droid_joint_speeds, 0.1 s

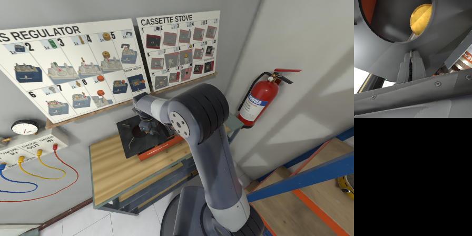R joints -53 40 74 -1 67 146, 366 400 937, 0 -2 -100, 100 -4 0, 3. Torso joints 473. Base. Camera 17 173 1497, 65 15 -75, 23 -97 0

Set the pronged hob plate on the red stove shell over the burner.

[0.25, 0.00, 0.05, 0.00, -0.05, -0.25, 1.00, 0.000, 0.000, 0.000, 0.00]
